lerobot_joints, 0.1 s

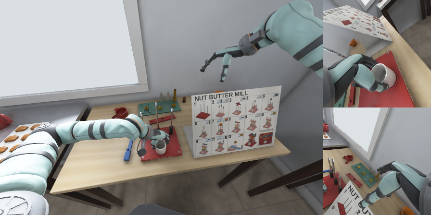R joints 97 49 -54 71 134 -86 35, 581 -66 1183, -24 31 -92, 74 67 3, 81, tips 13 -10 103, 18 89 104, 3 90 105. L joints 51 60 -53 131 73 -73 52, 396 105 897, -3 -1 -100, -67 75 1, 47, tips 12 -9 105, 20 -69 105, 5 -68 105. Torso joints 242. Base. Head 14 35. Camera 147 22 1374, 72 20 -67, 24 -97 -3
{"right_j1.pos": 96.8, "right_j2.pos": 49.3, "right_j3.pos": -53.6, "right_j4.pos": 70.6, "right_j5.pos": 133.7, "right_j6.pos": -85.8, "right_j7.pos": 34.5, "right_grip.pos": 100, "right_thumb_x.pos": 12.7, "right_thumb_y.pos": -10.4, "right_thumb_z.pos": 103.3, "right_index_x.pos": 17.8, "right_index_y.pos": 89.0, "right_index_z.pos": 104.3, "right_middle_x.pos": 3.4, "right_middle_y.pos": 89.7, "right_middle_z.pos": 105.3, "left_j1.pos": 50.8, "left_j2.pos": 60.0, "left_j3.pos": -53.5, "left_j4.pos": 131.1, "left_j5.pos": 73.3, "left_j6.pos": -73.3, "left_j7.pos": 52.3, "left_grip.pos": 58, "left_thumb_x.pos": 12.2, "left_thumb_y.pos": -9.3, "left_thumb_z.pos": 104.7, "left_index_x.pos": 20.2, "left_index_y.pos": -69.2, "left_index_z.pos": 105.2, "left_middle_x.pos": 5.3, "left_middle_y.pos": -68.4, "left_middle_z.pos": 104.8, "t1.pos": 241.5, "forward.pos": 0.0, "left.pos": 0.0, "turn_left.pos": 0.0, "pan.pos": 14.1, "tilt.pos": 34.8}

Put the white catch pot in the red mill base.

{"right_j1.pos": 96.8, "right_j2.pos": 49.3, "right_j3.pos": -53.6, "right_j4.pos": 70.6, "right_j5.pos": 133.7, "right_j6.pos": -85.8, "right_j7.pos": 34.5, "right_grip.pos": 100, "right_thumb_x.pos": 12.6, "right_thumb_y.pos": -10.3, "right_thumb_z.pos": 103.3, "right_index_x.pos": 17.8, "right_index_y.pos": 89.0, "right_index_z.pos": 104.3, "right_middle_x.pos": 3.4, "right_middle_y.pos": 89.6, "right_middle_z.pos": 105.3, "left_j1.pos": 50.7, "left_j2.pos": 59.9, "left_j3.pos": -53.6, "left_j4.pos": 130.9, "left_j5.pos": 73.3, "left_j6.pos": -73.2, "left_j7.pos": 52.2, "left_grip.pos": 40, "left_thumb_x.pos": 13.1, "left_thumb_y.pos": -23.6, "left_thumb_z.pos": 103.3, "left_index_x.pos": 19.4, "left_index_y.pos": -61.0, "left_index_z.pos": 104.4, "left_middle_x.pos": 5.2, "left_middle_y.pos": -62.5, "left_middle_z.pos": 103.9, "t1.pos": 241.6, "forward.pos": 0.0, "left.pos": 0.0, "turn_left.pos": 0.0, "pan.pos": 14.1, "tilt.pos": 34.9}
